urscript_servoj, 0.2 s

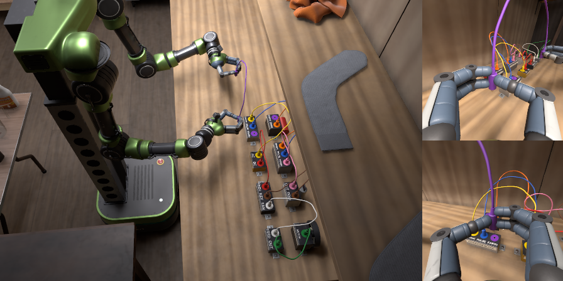R joints 13 -10 115 82 -73 15, 577 -157 186, 95 31 -2, 31 -95 6, 4, tips 0 -10 125, 12 11 131, -12 12 131. L joints 13 8 97 89 -101 12, 599 102 193, 67 -74 -3, -74 -67 -6, 3, tips 0 10 125, 12 -9 131, -12 -11 131. Torso joints 617. Base. Camera 374 -1011 1284, 5 57 -82, 100 -10 0
servoj([0.2327, -0.1721, 2.0079, 1.4249, -1.2719, 0.2596]) # right
rq_move(248) # right
set_thumb([0.000, -0.010, 0.125]) # right
set_index([0.012, 0.011, 0.131]) # right
set_middle([-0.012, 0.012, 0.131]) # right
servoj([0.2209, 0.1402, 1.6899, 1.5573, -1.7628, 0.2181]) # left
rq_move(249) # left
set_thumb([0.000, 0.010, 0.125]) # left
set_index([0.012, -0.009, 0.131]) # left
set_middle([-0.012, -0.011, 0.131]) # left
set_torso([0.617])
set_base([0.000, 0.000, 0.0000])

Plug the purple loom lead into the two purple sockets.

servoj([0.2321, -0.1734, 1.9990, 1.4276, -1.2700, 0.2496]) # right
rq_move(255) # right
set_thumb([0.000, 0.004, 0.116]) # right
set_index([0.012, -0.005, 0.121]) # right
set_middle([-0.012, -0.005, 0.121]) # right
servoj([0.2212, 0.1392, 1.6808, 1.5553, -1.7631, 0.2078]) # left
rq_move(255) # left
set_thumb([0.000, -0.004, 0.116]) # left
set_index([0.012, 0.006, 0.121]) # left
set_middle([-0.012, 0.006, 0.120]) # left
set_torso([0.592])
set_base([0.000, 0.000, 0.0002])
